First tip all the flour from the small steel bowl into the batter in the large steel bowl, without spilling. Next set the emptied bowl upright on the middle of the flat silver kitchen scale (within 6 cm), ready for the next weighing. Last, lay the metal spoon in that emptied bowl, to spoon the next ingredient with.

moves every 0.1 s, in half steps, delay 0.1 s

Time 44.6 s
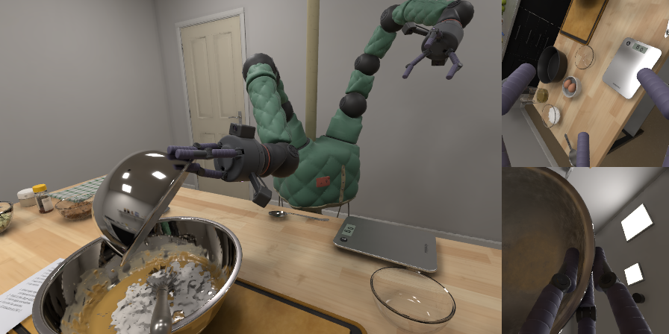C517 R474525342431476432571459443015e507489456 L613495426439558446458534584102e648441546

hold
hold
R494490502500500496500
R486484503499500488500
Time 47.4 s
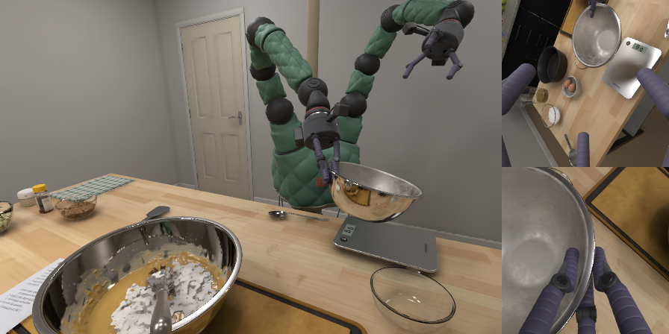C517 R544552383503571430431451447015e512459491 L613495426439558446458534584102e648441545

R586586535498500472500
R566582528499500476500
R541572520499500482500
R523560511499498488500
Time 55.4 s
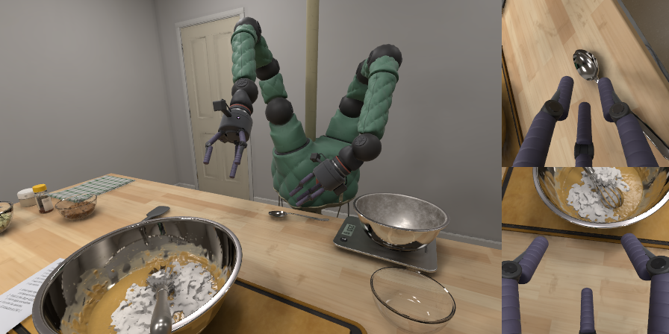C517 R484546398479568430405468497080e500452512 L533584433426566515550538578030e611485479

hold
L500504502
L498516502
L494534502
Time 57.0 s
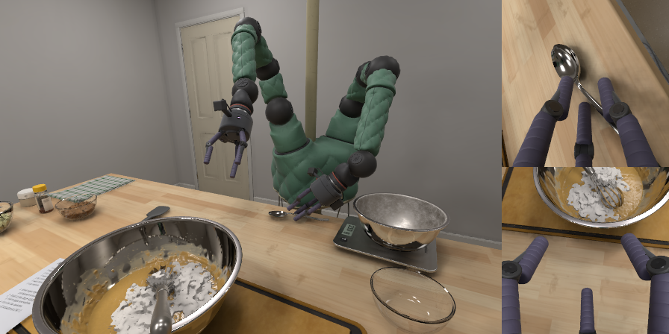C517 R484546398479568430405468497080e500452512 L531597432427566515550537578030e608494476

hold
L502496502500500500479
hold
L502496502
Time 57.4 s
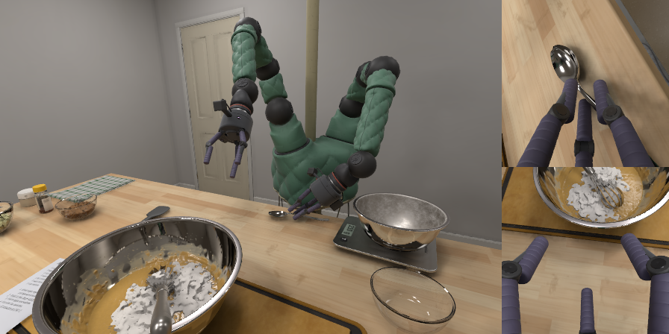C517 R484546398479568430405468497080e500452512 L531597433426566516550537578020e608494475

hold
hold
hold
hold
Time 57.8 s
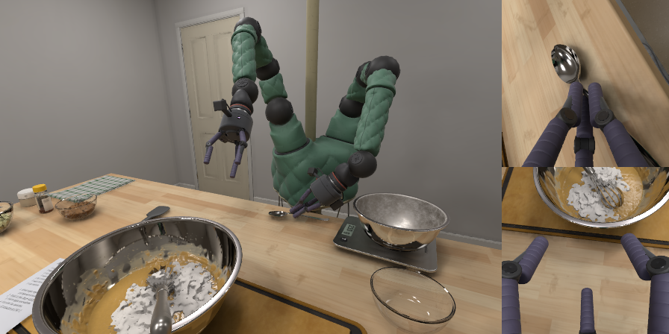C517 R484546398479568430405468497080e500452512 L531597432426566516550537578008e609494475

hold
hold
L502492502
L502482502
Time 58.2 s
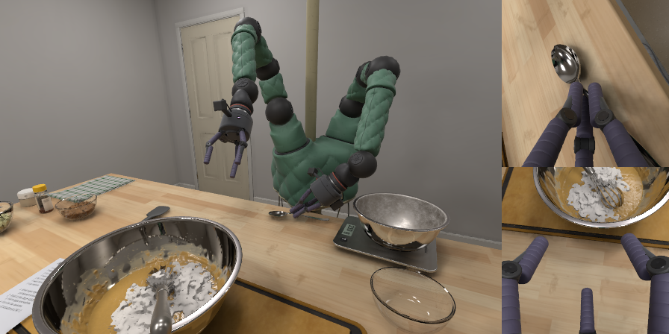C517 R484546398479568430405468497080e500452512 L531597432426566516550537578008e609494475

L500462502
L500438502
L502412502
L506392500
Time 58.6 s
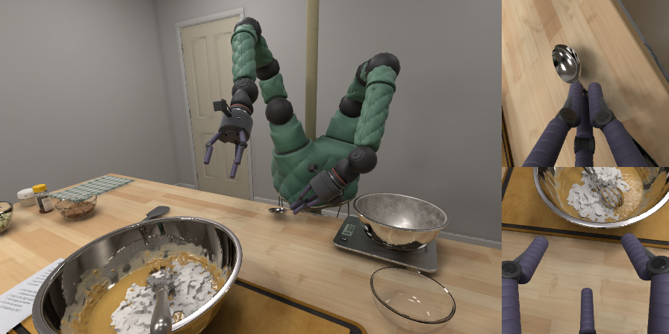C517 R484546398479568430405468497080e500452512 L531592432427566515550537578008e609490477

L516384493500496498500
L527382484500492496500
L546390469502486492500
L562402458501482488500
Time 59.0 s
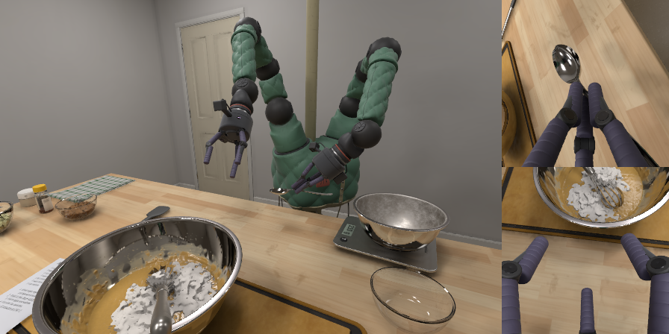C517 R484546398479568430405468497080e500452512 L533573431427567514549537579008e612478483

L577420448501476484500
L587438443503472482500
L595460437503470482500
L598478432503468482500
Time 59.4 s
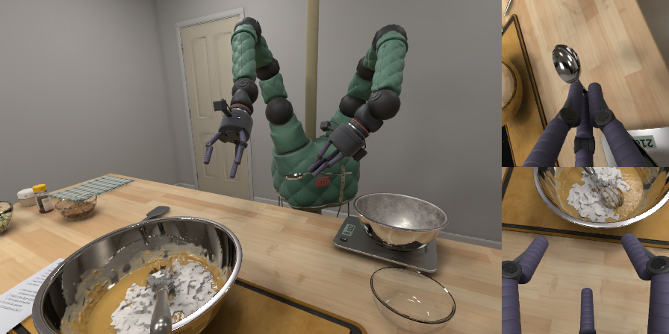C517 R484546398479568430405468497080e500452512 L545559423432573505541532585008e618469488

L602494430501468480500
L604500430501468480500
L604502430501468480500
L604502430501466480500
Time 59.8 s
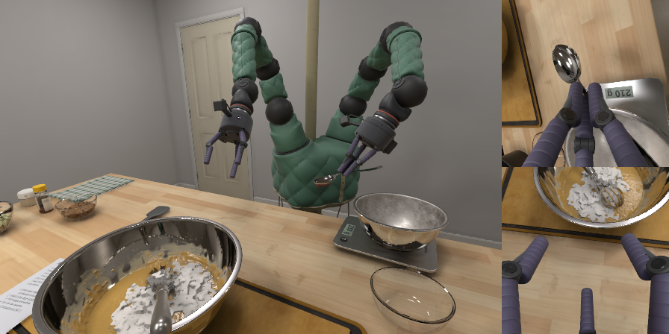C517 R484546398479568430405468497080e500452512 L563557411440580494527527592008e625468488

L600506434501468478500
L597510438503470476500
L581526449505476474500
L564540462506480470500
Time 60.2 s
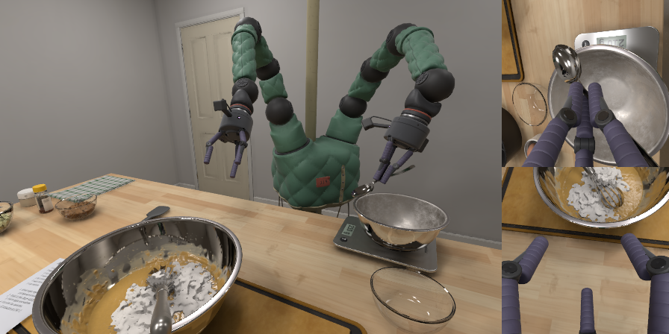C517 R484546398479568430405468497080e500452512 L580558399453587485512523597008e629470486

L541558480510488469500
L524560493510494469500
L512552501509498475500
L506538504507500482500
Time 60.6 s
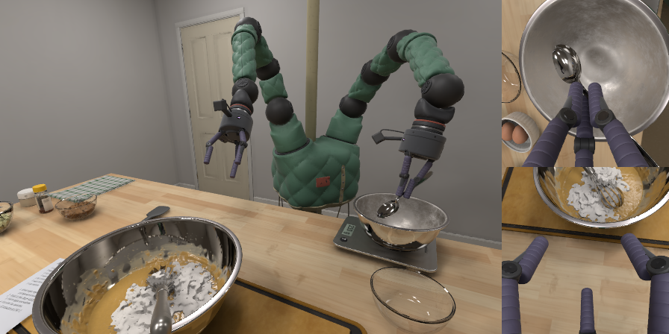C517 R484546398479568430405468497080e500452512 L589567393470594487507516599008e626476480

L504518504
hold
hold
L500498504
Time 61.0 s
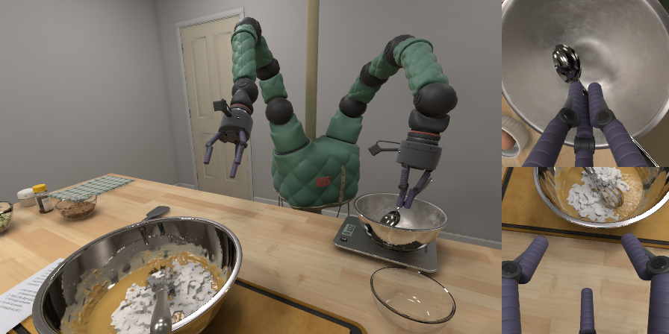C517 R484546398479568430405468497080e500452512 L590572393478597490508512599008e624479478

hold
hold
hold
L500502504
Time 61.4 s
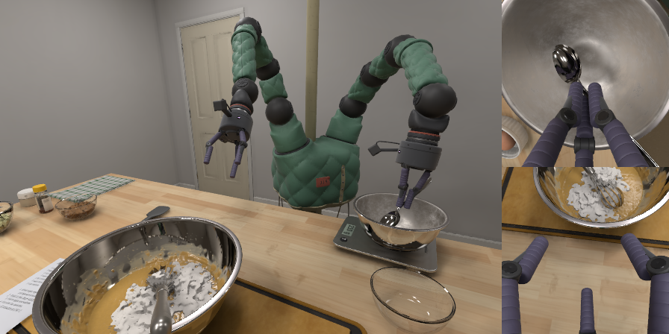C517 R484546398479568430405468497080e500452512 L590572393478597490508512599008e624479478

L500510504
L502522504
L502530502
L502532502
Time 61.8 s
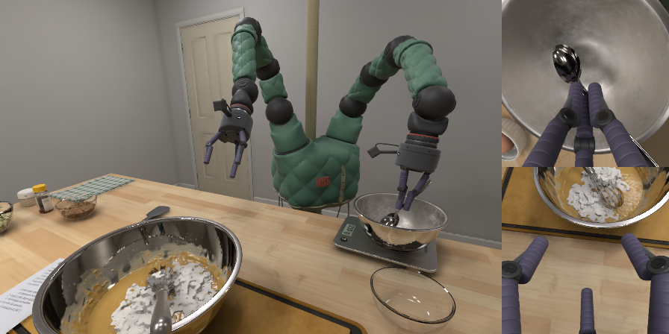C517 R484546398479568430405468497080e500452512 L590574393478597490508512599008e624480478

L502528502
L502520502
L502512504
hold
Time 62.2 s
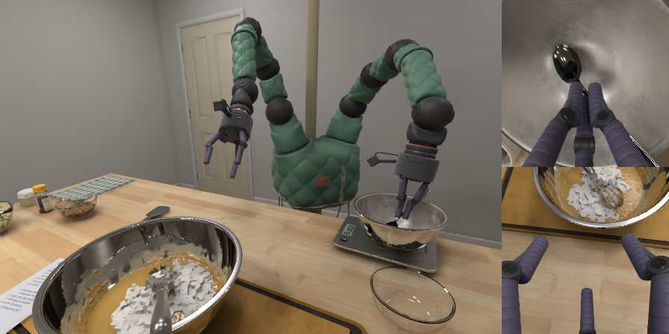C517 R484546398479568430405468497080e500452512 L590580393478597490508512599008e624483476

hold
hold
L500498502500500500518
hold
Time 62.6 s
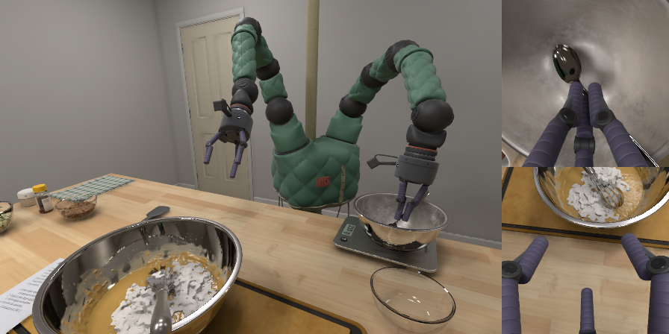C517 R484546398479568430405468497080e500452512 L590581393478597490508512599008e624483476

hold
hold
hold
hold
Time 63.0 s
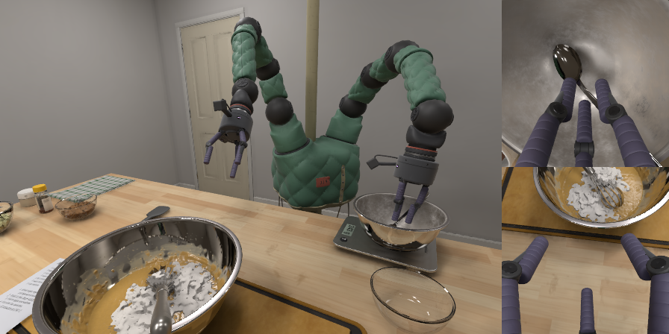C517 R484546398479568430405468497080e500452512 L590581393478597490508512599026e624483476

L502494504
L504488504
L506480506500500500511
L508464508
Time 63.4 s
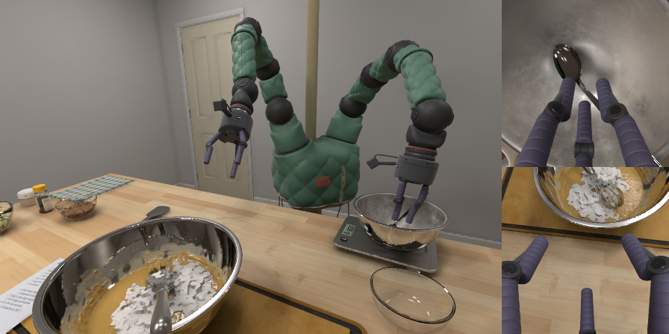C517 R484546398479568430405468497080e500452512 L590581393478597490508512599026e624483476

L511448511500500500525
L513428515
L515412523498500500533
L516402535496498500500
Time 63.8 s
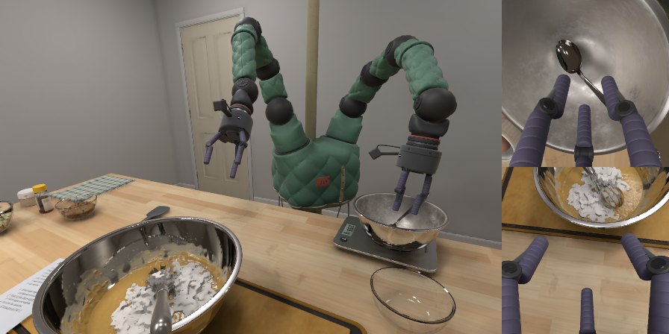C517 R484546398479568430405468497080e500452512 L591574395478597490508512599046e625478479

L515398547492498500514
L513402561484496499500
L514406571476494499519
L517414581468492498500
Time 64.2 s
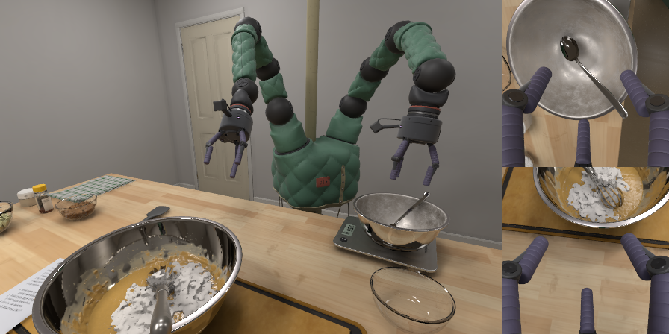C517 R484546398479568430405468497080e500452512 L594557401478596485506517598077e628465490

L517418585464492498500
L515428583466492498500
L514436573470494500500
L511452555476494501500
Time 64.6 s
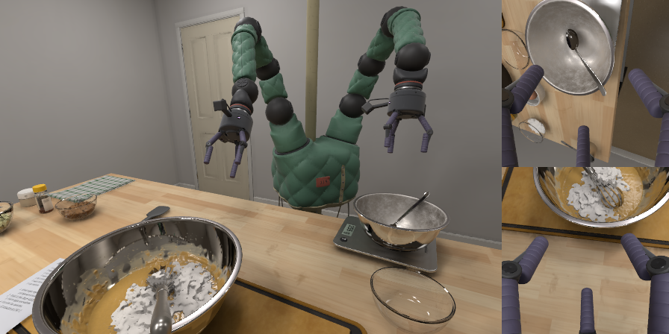C517 R484546398479568430405468497080e499452512 L596543415481591464502537593090e634450512

L508466538484496501500
L505482520492498500500
L503490510
hold
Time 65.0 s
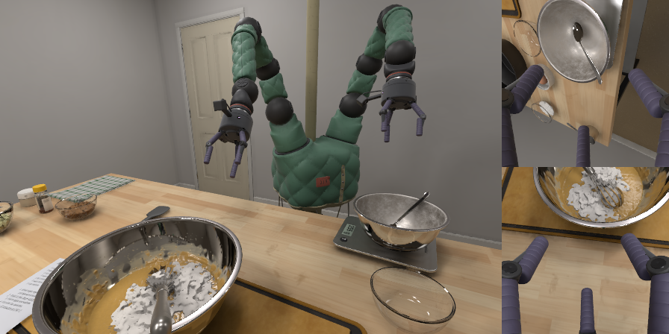C517 R484546398479568430405468497080e499452511 L597536423482586453499548588090e637446525

hold
hold
hold
hold
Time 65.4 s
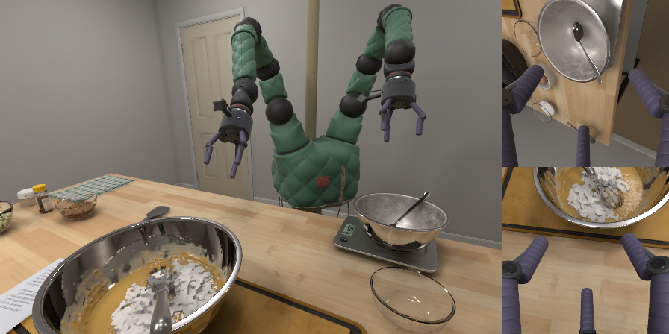C517 R484546398479568430405468497080e499452511 L597536423482586453500548588090e637446526

hold
hold
hold
hold
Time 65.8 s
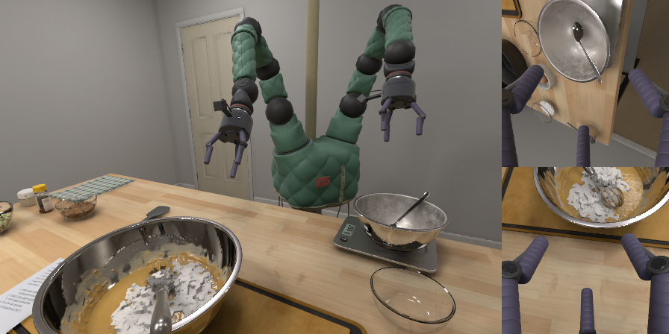C517 R484546398479568430405468497080e499452511 L597536423482586453500548588090e637446526

hold
hold
hold
hold
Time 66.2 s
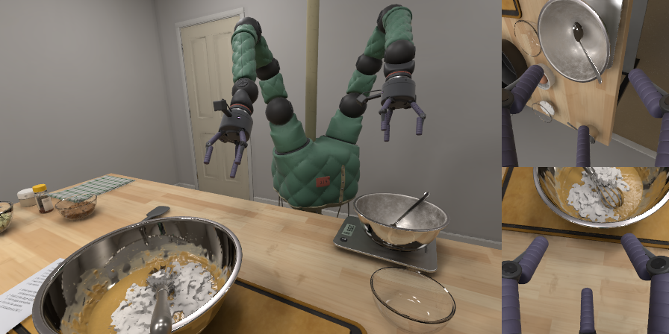C517 R484546398479568430405468497080e499452511 L597536423482586453500547588090e637446526

hold
hold
